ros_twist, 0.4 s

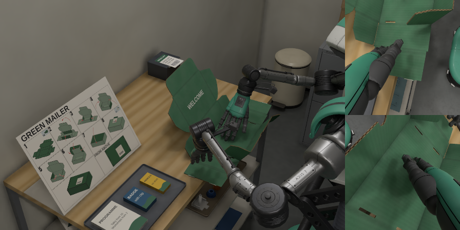R 482 -76 818, 14 -26 -96, -5 96 -27, 30, tips 55 104 74, 26 143 97, 4 154 102, -17 145 97, -40 123 85. L 412 278 866, -40 19 -90, -59 69 41, 27, tips 56 -104 74, 26 -139 103, 4 -154 102, -18 -145 97, -39 -121 88. Base. Camera -69 1288 1954, 43 -67 -60, -85 -53 -1

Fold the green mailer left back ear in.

right_twist: {linear: {x: 0.000, y: 0.000, z: 0.000}, angular: {x: 0.00, y: 0.00, z: 0.00}}
right_gripper: {position: 0.015}
right_thumb: {thumb_x: 0.000, thumb_y: 0.000, thumb_z: 0.000}
right_index: {index_x: 0.000, index_y: 0.000, index_z: 0.000}
right_middle: {middle_x: 0.000, middle_y: 0.000, middle_z: 0.000}
right_ring: {ring_x: 0.000, ring_y: 0.000, ring_z: 0.000}
right_little: {little_x: 0.000, little_y: 0.000, little_z: 0.000}
left_twist: {linear: {x: 0.192, y: 0.026, z: 0.006}, angular: {x: 0.03, y: 0.04, z: 0.28}}
left_gripper: {position: 0.028}
left_thumb: {thumb_x: 0.000, thumb_y: 0.000, thumb_z: 0.000}
left_index: {index_x: 0.001, index_y: -0.001, index_z: 0.000}
left_middle: {middle_x: 0.000, middle_y: 0.000, middle_z: 0.000}
left_ring: {ring_x: 0.000, ring_y: 0.000, ring_z: 0.000}
left_little: {little_x: 0.000, little_y: 0.000, little_z: 0.000}
cmd_vel: {linear: {x: 0.000, y: 0.000}, angular: {z: 0.000}}
